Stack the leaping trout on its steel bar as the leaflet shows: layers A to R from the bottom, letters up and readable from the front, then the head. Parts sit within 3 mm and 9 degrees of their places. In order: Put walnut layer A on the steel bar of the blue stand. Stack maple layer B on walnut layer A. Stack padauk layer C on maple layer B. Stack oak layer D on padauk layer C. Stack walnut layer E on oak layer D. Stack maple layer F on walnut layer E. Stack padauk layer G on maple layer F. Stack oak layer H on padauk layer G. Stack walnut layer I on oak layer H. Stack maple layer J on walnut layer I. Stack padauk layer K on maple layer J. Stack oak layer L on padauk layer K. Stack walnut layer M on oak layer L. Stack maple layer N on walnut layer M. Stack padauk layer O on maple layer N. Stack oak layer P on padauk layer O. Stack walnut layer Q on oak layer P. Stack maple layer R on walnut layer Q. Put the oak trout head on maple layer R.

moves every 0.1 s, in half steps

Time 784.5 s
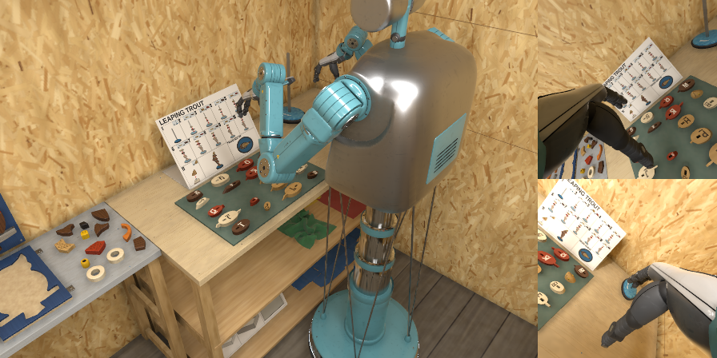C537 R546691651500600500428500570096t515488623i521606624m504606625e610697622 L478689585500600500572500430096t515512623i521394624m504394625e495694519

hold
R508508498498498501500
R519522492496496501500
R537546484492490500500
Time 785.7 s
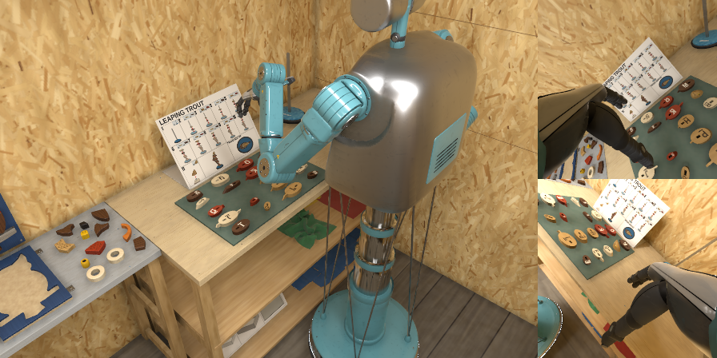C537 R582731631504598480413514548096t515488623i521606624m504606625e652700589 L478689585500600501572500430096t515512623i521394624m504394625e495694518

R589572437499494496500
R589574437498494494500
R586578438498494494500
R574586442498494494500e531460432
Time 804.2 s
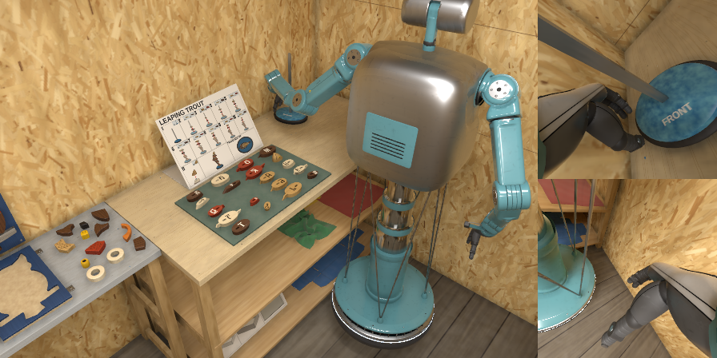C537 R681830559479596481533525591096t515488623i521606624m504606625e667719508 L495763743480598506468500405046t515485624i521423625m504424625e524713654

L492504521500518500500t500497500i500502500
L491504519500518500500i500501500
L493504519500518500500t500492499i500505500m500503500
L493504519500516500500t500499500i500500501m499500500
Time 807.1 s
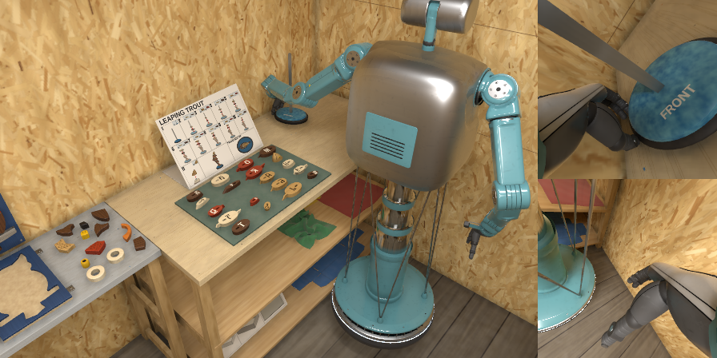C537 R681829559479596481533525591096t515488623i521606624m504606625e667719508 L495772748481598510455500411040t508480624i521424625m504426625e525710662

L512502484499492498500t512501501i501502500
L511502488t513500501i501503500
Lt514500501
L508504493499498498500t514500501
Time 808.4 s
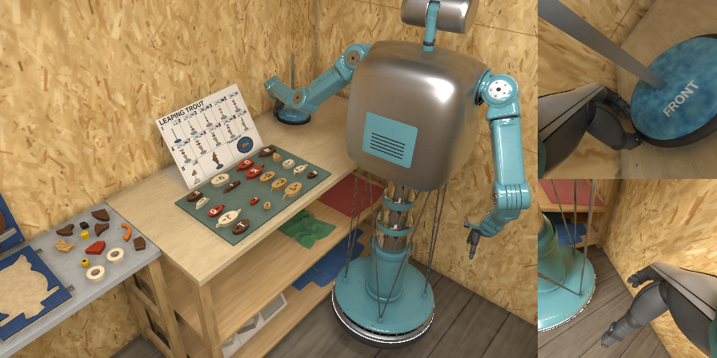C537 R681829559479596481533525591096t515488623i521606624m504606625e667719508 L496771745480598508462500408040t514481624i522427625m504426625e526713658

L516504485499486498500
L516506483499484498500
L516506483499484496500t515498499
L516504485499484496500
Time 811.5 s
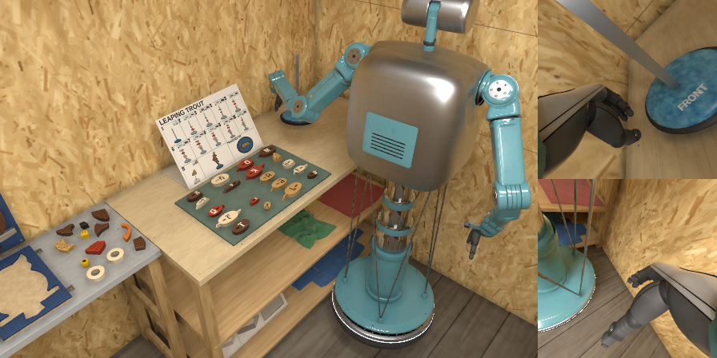C537 R681830559479596481533525591096t515488623i521606624m504606625e667719508 L496759736479598504480500402028t515474624i521432625m504431625e525716645

L523444439497532490500
L538440427494550487500
L551438421491566484500
L558438417488574483500
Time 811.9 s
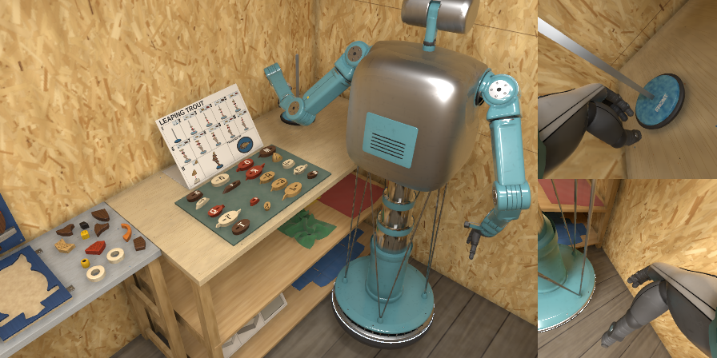C537 R681830558479596481533525591096t515488623i521606624m504606625e667719508 L504746721489599506449499414029t515475624i521431625m504431625e518712635

L560438417486578483500
L561440418485578486500
L560442423484574488500e465454494
L549450435484562490500e465450496
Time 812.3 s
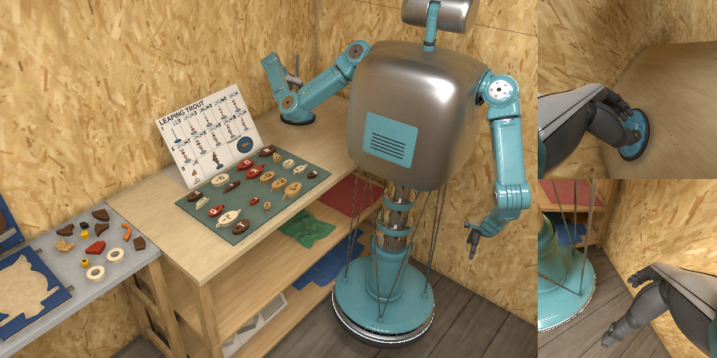C537 R681830558479596481533525591096t515488623i521606624m504606625e667719508 L517734704499600499411499454029t515475624i521431625m504431625e512704631

L534466454487544493500e475464501
L521482475492526496500
hold
hold
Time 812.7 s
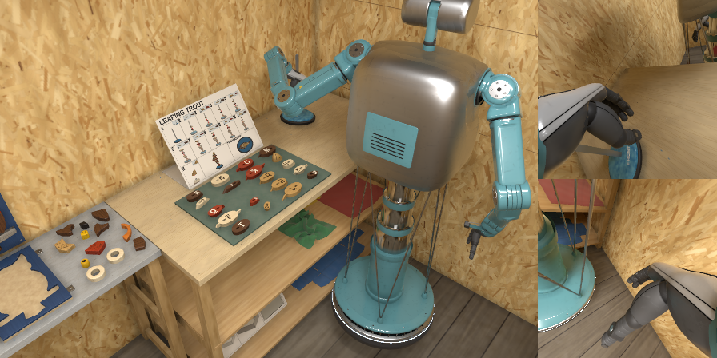C537 R681830559479596481533525591096t515488623i521606624m504606625e667719508 L522729697501600494403499474029t515475624i521431625m504431625e508699631

L500500500
hold
B497501502
B489502507
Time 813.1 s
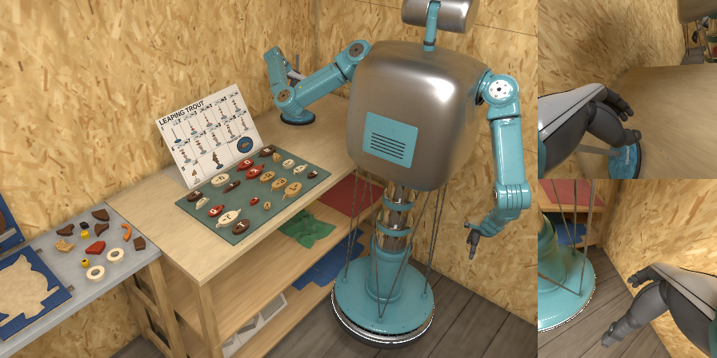C537 R680830558479596481533525591096t515488623i521606624m504606625e667719508 L521729696501600493403499474029t515475624i521431625m504431625e508699630

B477504515
L495500497499500498500 B464506523
B454508529
L497500497 B447509533
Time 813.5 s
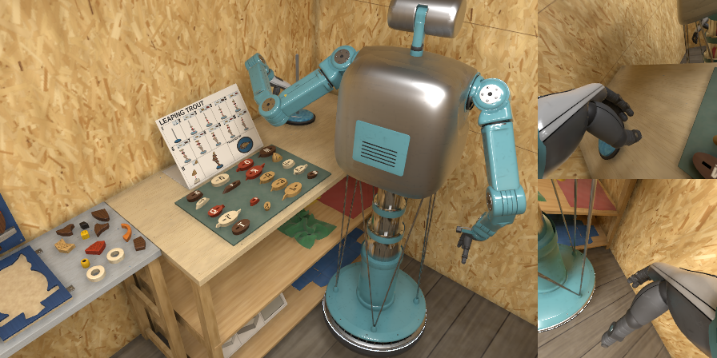C537 R669830552481596480526525593096t515488623i521606624m504606625e661719502 L499729678502600493406500467029t515475624i521431625m504431625e494699615

B442510537
B439510539
B439510539
B441510537
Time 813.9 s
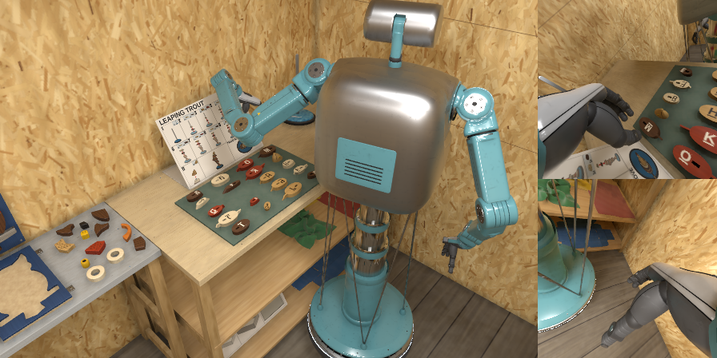C537 R652829541484596478514525596096t515488623i521606624m504606625e650719491 L468729645503600493410500456029t515475624i521431625m504431625e471699582

B446509534
B454508530
B464506524
B474505517
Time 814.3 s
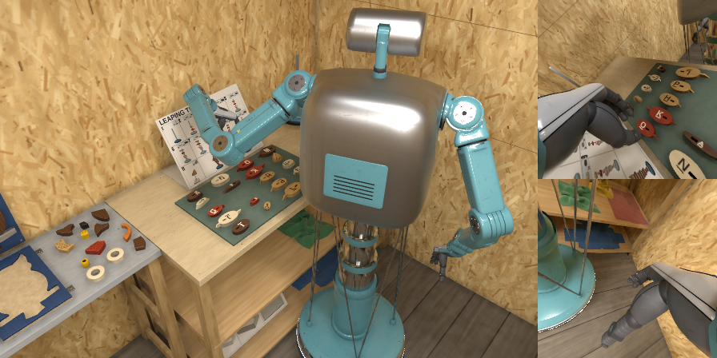C537 R640829532486596476506525597096t515488623i521606624m504606625e642719481 L449729620504600494415500448029t515475624i521431625m504431625e455699555

B486503509
hold
hold
hold
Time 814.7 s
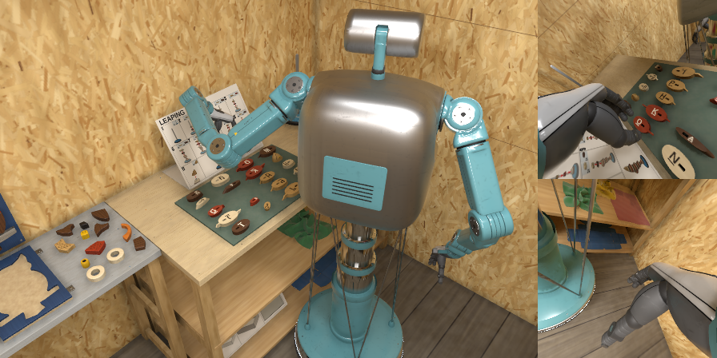C537 R639830532486596476505525597096t515488623i521606624m504606625e641719479 L447729618504600494415500447029t515475624i521431625m504431625e453699551

hold
hold
hold
hold
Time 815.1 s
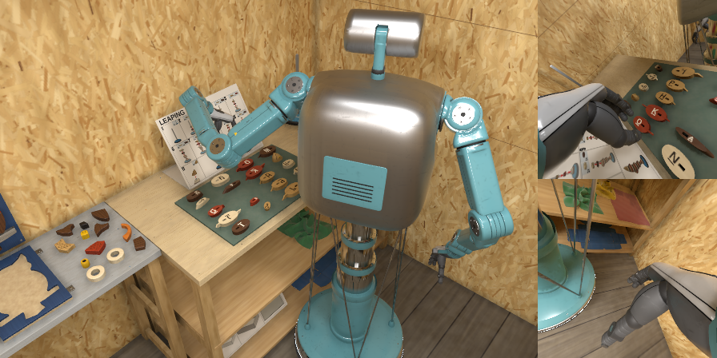C537 R639830532486596476505525597096t515488623i521606624m504606625e641719479 L447729618504600494415500447029t515475624i521431625m504431625e453699551

hold
hold
L502506499497508499500
L505516496495520497500e485482507
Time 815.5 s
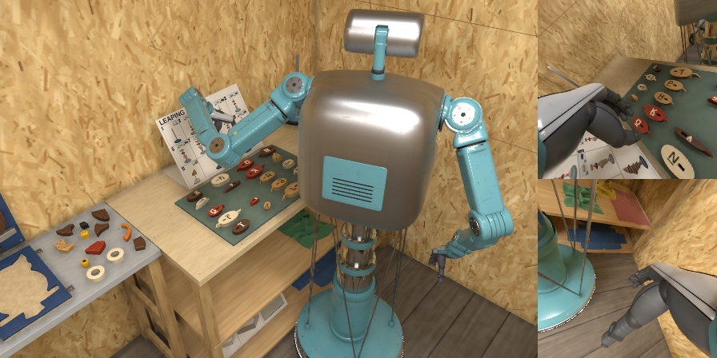C537 R639830531486596476505525597096t515488623i521606624m504606625e641719479 L447730617504600492413500451029t515475624i521431625m504431625e453699551

L509530495492538496500e476468516
L512542492488554495500
L516550491484564496500
L518552490482568497500e475472556
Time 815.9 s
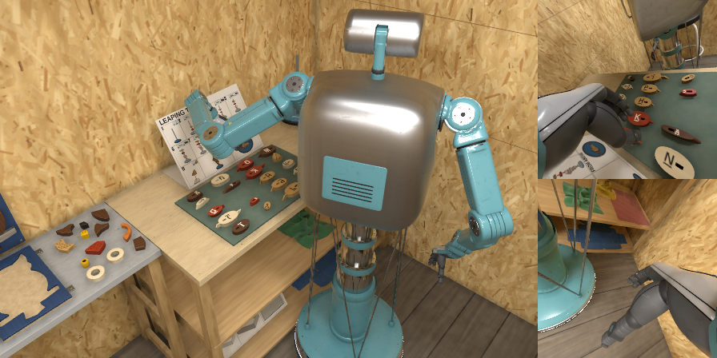C537 R639830532486596476505525597096t515488623i521606624m504606625e641719479 L450739615502598482401500490029t515475624i521431625m504431625e448694558

L520554490481570500500e473462561
L521554487482570501500e481470560
L519550488484566503500e491484557
L520546490487560504500e496490549
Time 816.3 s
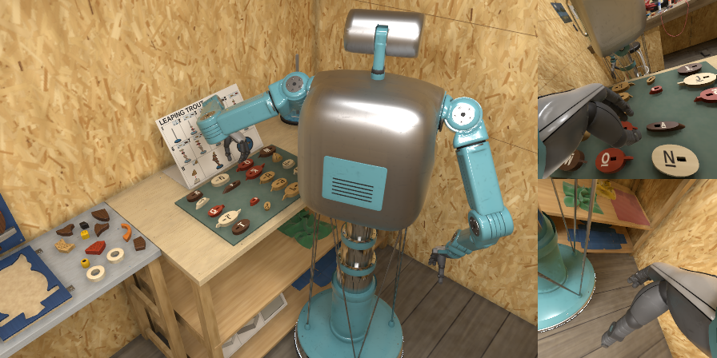C537 R639830532486596476505525597096t515488623i521606624m504606625e641719479 L454750612488595471408500539029t515475624i521431625m504431625e444688571

L521542487491554505500e496486541
L522538485495550504500e492474536
L520530483498538501500e493476525
L515520487500526500500e497488511
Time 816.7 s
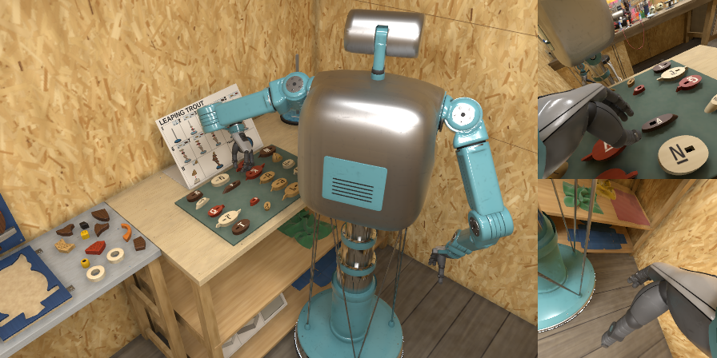C537 R639830531486596476505525597096t515488623i521606624m504606625e641719479 L457757609477594473424500565029t515475624i521431625m504431625e443684579

L508510493502514499500e501500502
hold
hold
hold
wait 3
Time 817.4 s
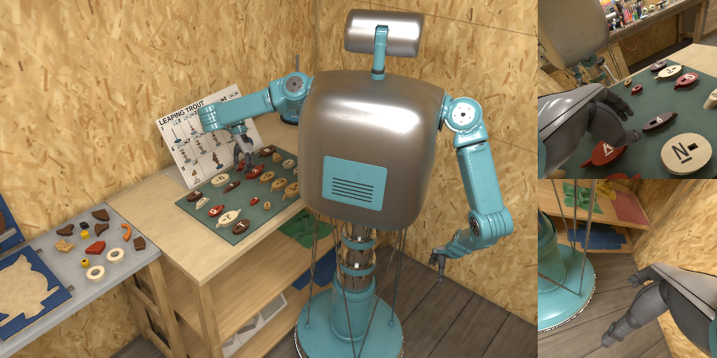C537 R639830532486596476505525597096t515488623i521606624m504606625e641719479 L458758608476594475428500570029t515475624i521431625m504431625e443684579

L496504495
L490512488
L483522480498500501500
L479530473
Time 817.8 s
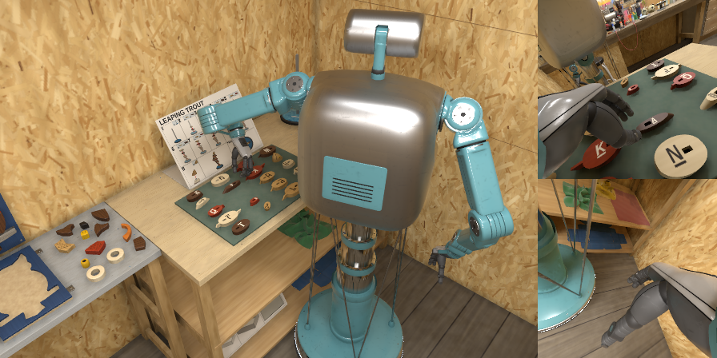C537 R639830531486596476505525597096t515488623i521606624m504606625e641719479 L456762605476594474428500570029t515475624i521431625m504431625e443684578

L482532474
L486530481
L490528488
L494526494
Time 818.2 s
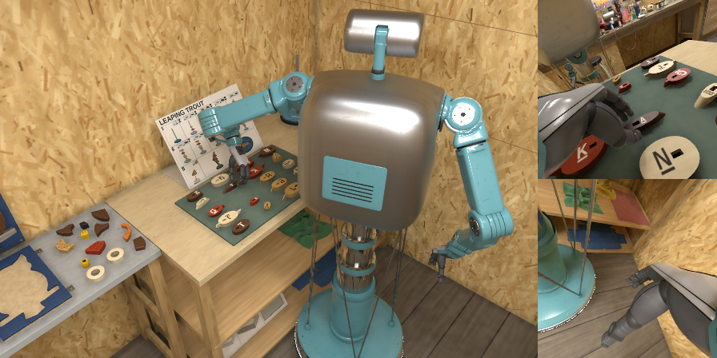C537 R639830531486596476505525597096t515488623i521606624m504606625e641719479 L453768602476593474428500570029t515475624i521431625m504431625e444686576

L496520495
L497512497
Lm500499501
hold
hold
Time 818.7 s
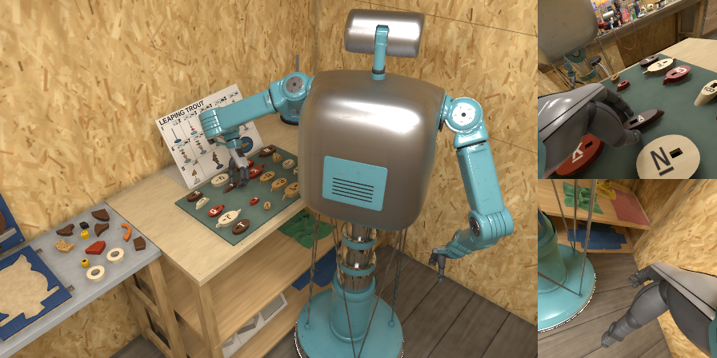C537 R639830531486596476505525597096t515488623i521606624m504606625e641719479 L453770601476594474428501570029t515476624i521431625m504432624e444687576

L497502499t500495500i500505500m500503501
L497500499
Lt500495500i500505500m500504501
L498500501t500496500i500505500m500504500
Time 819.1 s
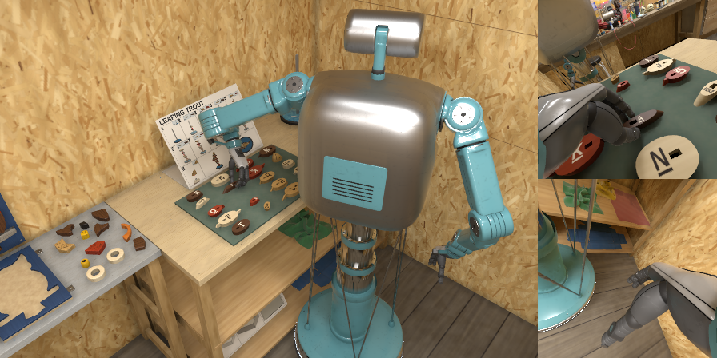C537 R639830532486596476505525597096t515488623i521606624m504606625e641719479 L452770601476594474428501570020t515470624i521437625m504435625e444687576

Lt500496500i500505500m500504500
Lt500496500i500505500m500505500
Lt500501500i499500500
Li500500499m500504500
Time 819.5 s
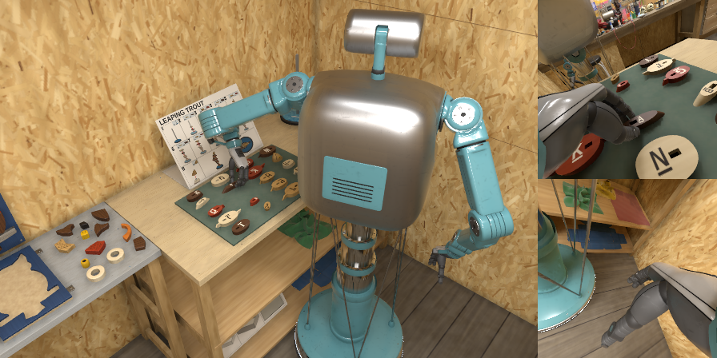C537 R639830531486596476505525597096t515488623i521606624m504606625e641719479 L452770601476594474428500570016t515470625i521439626m505439625e444687576

Lt500496499i500504499m499500500
Lt501491498i500506499
hold
L500500500m501500500
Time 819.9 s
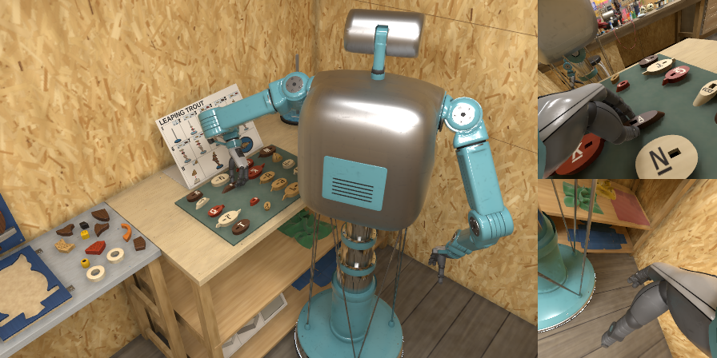C537 R639830531486596476505525597096t515488623i521606624m504606625e641719479 L452770601475594474428500570014t515468625i521440626m504439625e444687576

L500490500
L500474500i499506498m500502499
L500454500
L502442499
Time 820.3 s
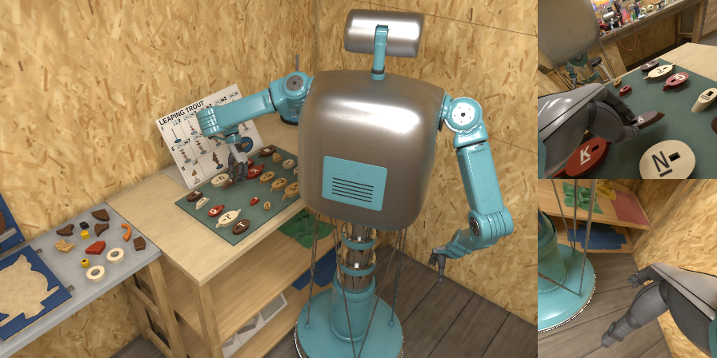C537 R639830532486596476505525597096t515488623i521606624m504606625e641719479 L452762601476594475428500570013t515468625i521440626m504439625e443685574

L500448500i500506498
L500464500
L500482500
hold
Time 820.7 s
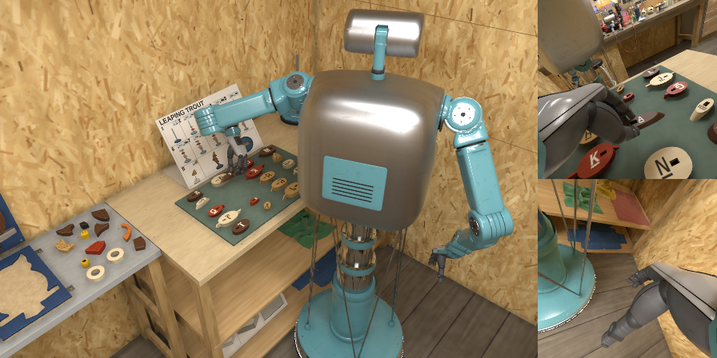C537 R639830531486596476505525597096t515488623i521606624m504606625e641719479 L452756601475594475428500570013t515468625i521440626m504439625e442682571

hold
hold
hold
L499488511500490500500
L499470523500478500500
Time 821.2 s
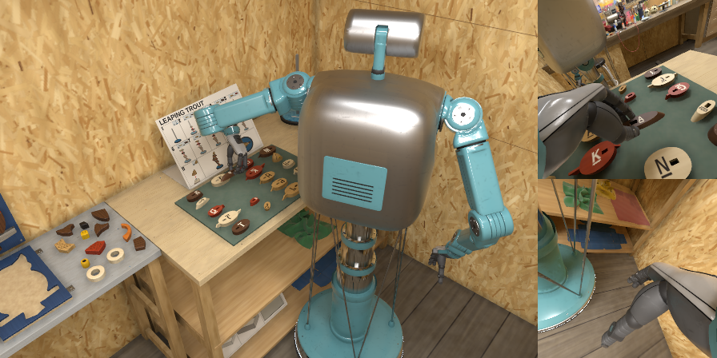C537 R639830531486596476505525597096t515488623i521606624m504606625e641719479 L452755602476594474426500568013t515468625i521440626m504439625e442682572

L498446542500458500500
L497424557500442500500
L496410568500432500500e498490513
L495406571500428500500e496488516
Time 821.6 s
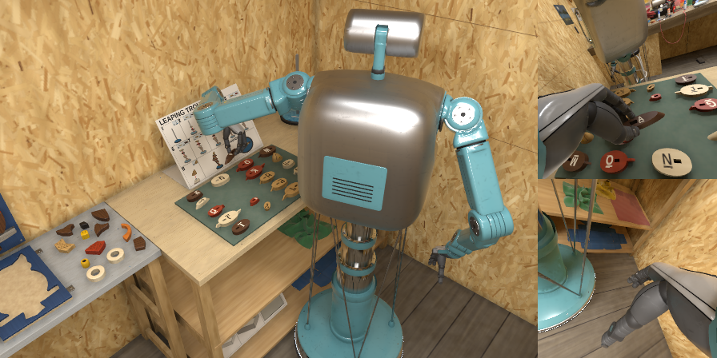C537 R639829532486596476505525597096t515488623i521606624m504606625e641719479 L452737615490594466404500528013t515468625i521440626m504439625e442681573

L495406571500428500500e498490513
L497414564500434500500e497490511
L498436547500450500500e498492507
L499460530498468501500e500498506
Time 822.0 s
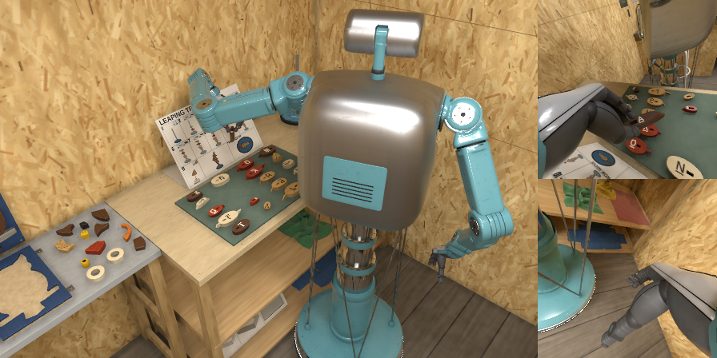C537 R639830532486596476505525597096t515488623i521606624m504606625e641719479 L452722626505594465401500487013t515468625i521440626m504439625e441679576

L498480515e501500504
L499494504500496500500e499500504
Le499500498
hold
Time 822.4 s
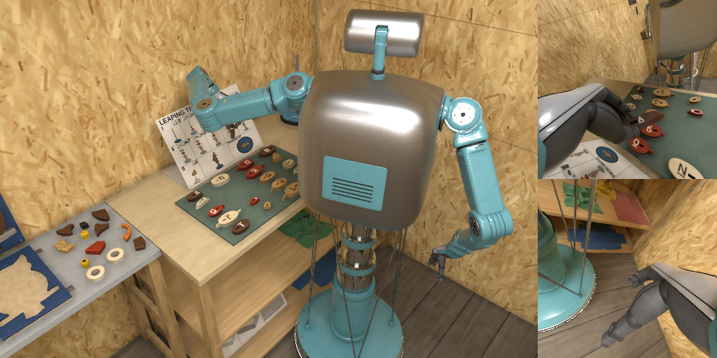C537 R639830531486596476505525597096t515488623i521606624m504606625e641719479 L452720628506594465402500483013t515468625i521440626m504439625e441679576

B501500500
B505498500
B514495500
L503500503 B524491500
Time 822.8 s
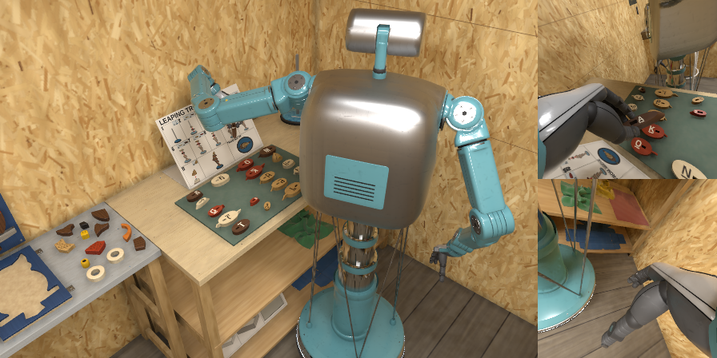C537 R642829534486596476505525597096t515488623i521606624m504606625e643719481 L455720630507594466402501483013t515468625i521440626m504439625e443679578

B534487500
B542484500
B549482501
Lt500493498i499507498m500501500 B555480501
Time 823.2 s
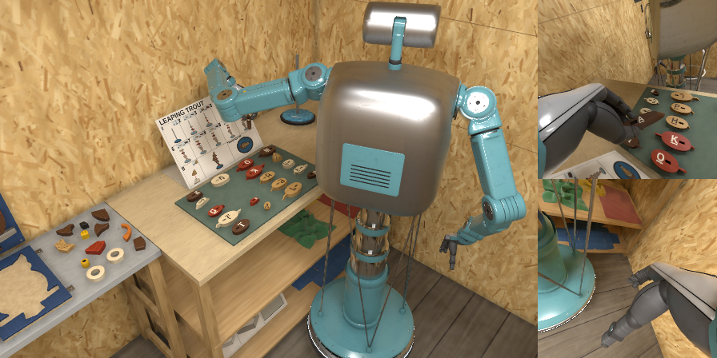C537 R657829550486596476505525597096t515488623i521606624m504606625e656719495 L470720645507594465402500483013t515468625i521440626m504439625e456679592

B558479500
B560478500
B561477500
B560478501
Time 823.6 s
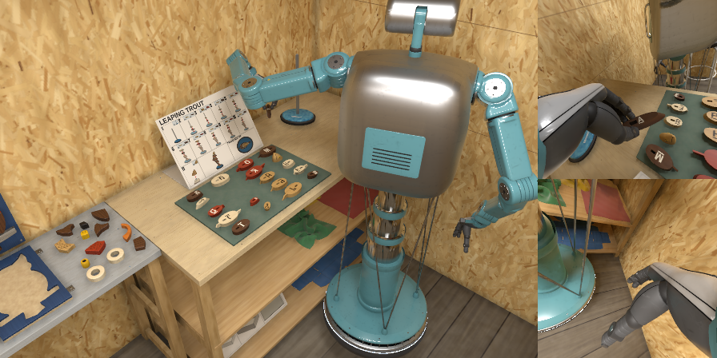C537 R677830571486596476505525597096t515488623i521606624m504606625e676719515 L490720666506594465402500483014t514469624i521440626m504439625e476679612

B557479501
B552481500
B546483500
B539485500
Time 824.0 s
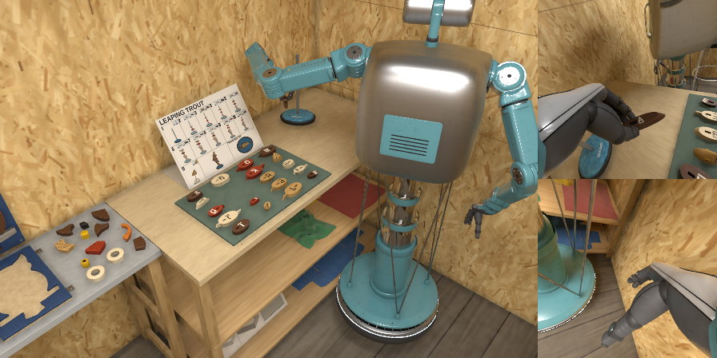C537 R694830588486596476505525597096t515488623i521606624m504606625e694719534 L506720684506594465402500482014t514469624i521440626m504439625e494679630

B531488500
B522492500
B512496500
hold
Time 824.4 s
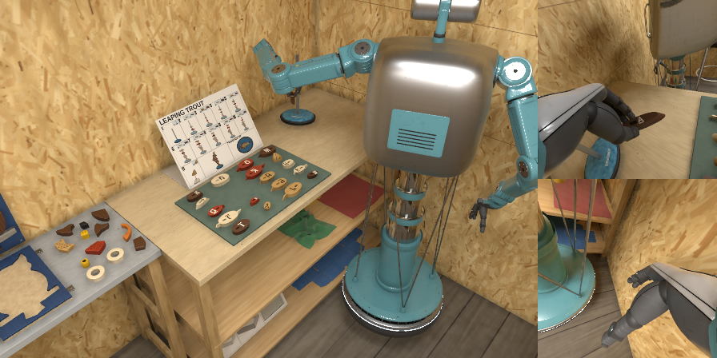C537 R700830594486596476505525597096t515488623i521606624m504606625e702719542 L513720690506594465402500483014t514469624i521440626m504439625e502679638

hold
hold
Lt502493498i500506498
hold
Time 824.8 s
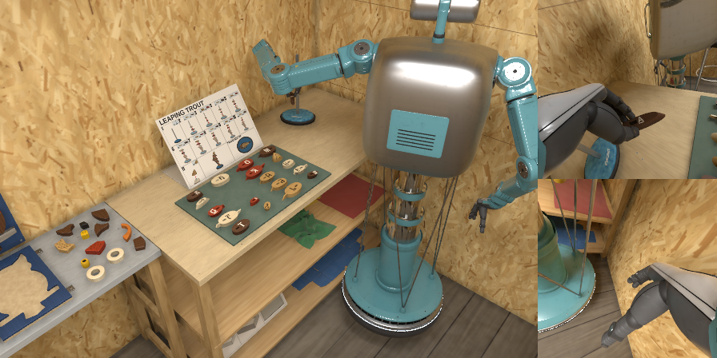C537 R700830594486596476505525597096t515488623i521606624m504606625e702719542 L512720690506594465402500482014t514469624i521440626m504439625e501679638

hold
hold
L499486511500490500500
L499468525500476500500
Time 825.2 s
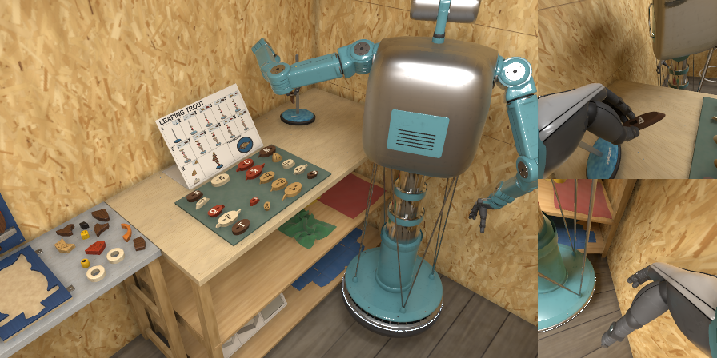C537 R700830594486596476505525597096t515488623i521606624m504606625e702719542 L512718691508594466403500477014t514469624i521441626m504439625e501679638

L498440547500454500500
L496418562500436500500
L495404573500428500500
L496400576501424502500e495476512
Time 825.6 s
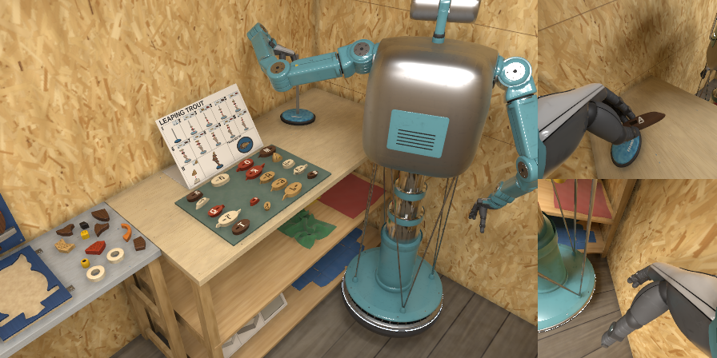C537 R700830594486596476505525597096t515488623i521606624m504606625e702719542 L512700705523594473423500436014t514469624i521441626m504439625e501677641

L499406578501426502500e497480518
L499418578500432500500e501488531
L499444584500444500500
L498472589500458500500
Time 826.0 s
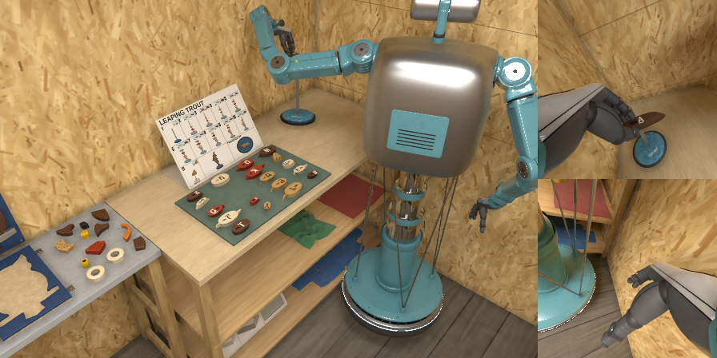C537 R700830594486596476505525597096t515488623i521606624m504606625e702719542 L512685723532594485459499409014t514469624i521441626m504439625e501673647

L497494587500468500500
L498502582503474501500
L501504563503482501500
L500504540501490502500
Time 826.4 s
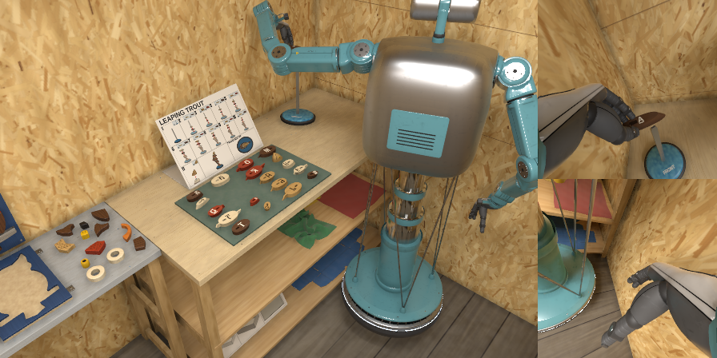C537 R700830594486596476505525597096t515488623i521606624m504606625e702719542 L512684738534594491474500403014t514469624i521441626m504439625e502667655

L499504517
L499504504500498500500
hold
L500502500
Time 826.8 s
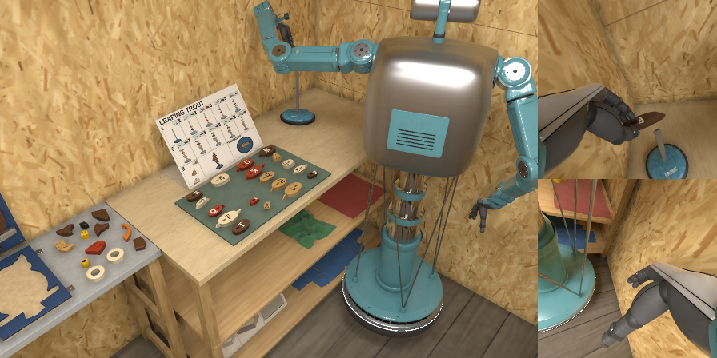C537 R700830594486596476505525597096t515488623i521606624m504606625e702719542 L512685740534594492476500403014t514469624i521441626m504439625e503666657

hold
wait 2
L506500494501498502500
L513500488501496504500
L519502481501492504500
